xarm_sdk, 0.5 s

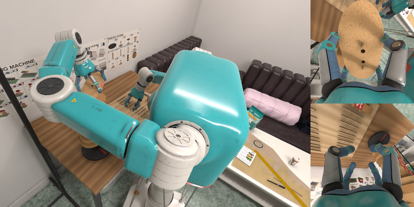R 323 -220 248, 27 21 -94, 57 75 33, 51, tips 0 -32 123, 32 0 123, 0 33 123, -33 0 123. L 448 -56 456, -23 -17 -96, -49 -83 27, 103, tips 0 57 123, 61 0 124, 0 -59 124, -58 0 124. Base. Camera 58 477 917, 13 -75 -65, -95 -28 13
right.set_servo_cartesian([323.3, -220.5, 247.9, 160.5, 4.9, 141.2])
right.set_gripper_position(344)
right.move_thumb(0.0, -31.9, 122.5)
right.move_index(32.0, 0.0, 123.0)
right.move_middle(0.0, 32.6, 122.8)
right.move_ring(-32.5, 0.0, 123.0)
left.set_servo_cartesian([447.9, -55.8, 456.3, 164.3, 6.4, -32.2])
left.set_gripper_position(694)
left.move_thumb(0.0, 57.1, 123.4)
left.move_index(61.5, 0.0, 123.6)
left.move_middle(0.0, -59.3, 123.6)
left.move_ring(-58.3, 0.0, 123.5)
base.move(0.0, 0.0, 0.0)

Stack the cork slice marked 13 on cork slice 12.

right.set_servo_cartesian([277.1, -213.5, 164.0, 173.2, 0.1, 125.5])
right.set_gripper_position(342)
right.move_thumb(0.0, -32.6, 122.5)
right.move_index(32.5, 0.0, 123.0)
right.move_middle(0.0, 32.4, 122.7)
right.move_ring(-33.0, 0.0, 122.6)
left.set_servo_cartesian([455.7, -36.2, 453.4, 173.5, 1.7, -50.3])
left.set_gripper_position(593)
left.move_thumb(0.0, 15.9, 115.4)
left.move_index(-1.2, 0.0, 107.4)
left.move_middle(0.0, 0.9, 106.6)
left.move_ring(1.7, 0.0, 105.5)
base.move(0.0, -0.1, 0.0)
